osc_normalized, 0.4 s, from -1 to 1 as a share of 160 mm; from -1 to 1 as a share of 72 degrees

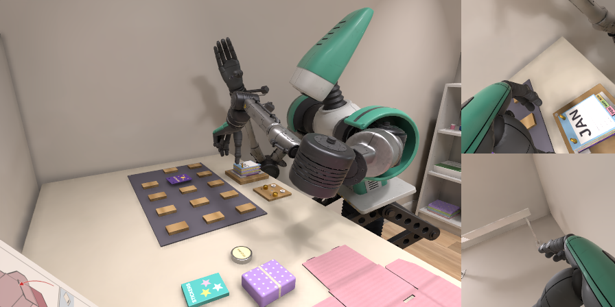R 450 -113 394, 27 88 39, 20 -45 87, 96, tips 15 -12 123, 21 106 124, 4 106 125, -13 107 122, -28 104 102. L 464 -29 79, 2 -2 -100, -37 93 -2, 71, tips 15 -4 125, 24 -89 125, 7 -90 126, -9 -40 66, -21 -39 59. Base. Camera 578 820 362, -13 -94 -31, -99 13 -1

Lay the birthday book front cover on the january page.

[0.000, 0.000, 0.000, 0.000, 0.000, 0.000, -1.00, 0.000, 0.000, 0.000, 0.000, 0.000, 0.000, 0.000, 0.000, 0.000, 0.000, 0.000, 0.000, 0.000, 0.000, 0.000, 0.531, 0.052, -0.055, -0.001, 0.000, 0.019, -0.47, 0.000, 0.000, 0.000, 0.000, 0.000, 0.000, 0.000, 0.000, 0.000, 0.000, 0.000, 0.000, 0.000, 0.000, 0.000, 0.000, 0.000, 0.000]
